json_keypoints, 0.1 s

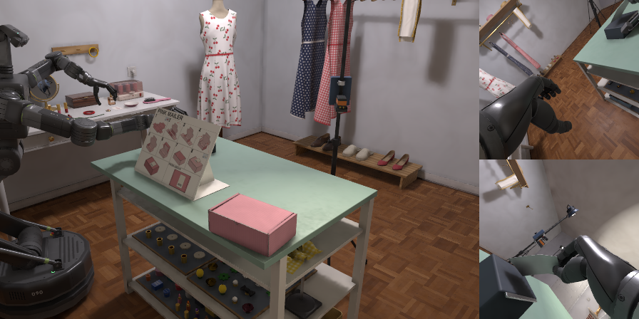R 781 -264 967, 79 -42 -46, 53 6 85, 0, tips 15 40 123, 21 51 125, 4 51 125, -13 47 121, -28 49 110. L 458 172 1003, 21 0 -98, -98 0 -21, 67, tips 15 -6 125, 21 -88 125, 4 -88 125, -13 -89 122, -27 -89 109. Base. Camera 312 -2069 1516, 35 86 -37, 93 -38 0
{"right": {"points": [687.2, -213.4, 1021.4, 776.2, -264.2, 958.1, 786.7, -263.0, 975.1], "thumb": [15.1, 39.6, 123.5], "index": [20.6, 51.4, 125.2], "middle": [4.5, 50.5, 124.9], "ring": [-12.9, 46.7, 121.5], "little": [-27.9, 48.5, 109.6]}, "left": {"points": [432.9, 171.8, 1120.7, 415.7, 171.8, 994.2, 500.8, 171.5, 1012.6], "thumb": [14.8, -6.2, 124.8], "index": [21.0, -88.3, 125.3], "middle": [3.8, -88.2, 124.9], "ring": [-12.7, -88.6, 121.7], "little": [-27.2, -89.3, 109.2]}, "base": [0.0, 0.0, 0.000]}

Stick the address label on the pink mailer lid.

{"right": {"points": [686.8, -214.3, 1051.2, 775.8, -265.1, 988.0, 786.3, -263.9, 1005.0], "thumb": [15.9, 46.1, 121.6], "index": [20.7, 47.1, 123.6], "middle": [3.9, 48.0, 123.5], "ring": [-12.9, 46.6, 121.5]}, "left": {"points": [432.7, 171.6, 1120.7, 415.4, 171.6, 994.2, 500.7, 171.3, 1012.6], "thumb": [14.7, -6.9, 124.8], "index": [21.0, -88.2, 125.3], "middle": [3.7, -88.3, 124.9], "ring": [-12.7, -88.8, 121.7], "little": [-27.4, -90.4, 108.8]}, "base": [0.1, 0.0, 0.000]}
